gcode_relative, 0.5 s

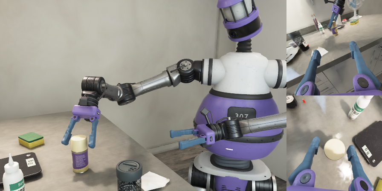R 598 -547 102, 61 2 -79, 4 -100 0, 80. L 445 -242 85, 44 -89 -11, -89 -45 0, 84. Camera 1211 -152 415, -94 -27 -22, -27 96 0

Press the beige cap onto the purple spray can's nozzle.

T1 G91 G1 X-30.6 Y-0.5 Z47.2
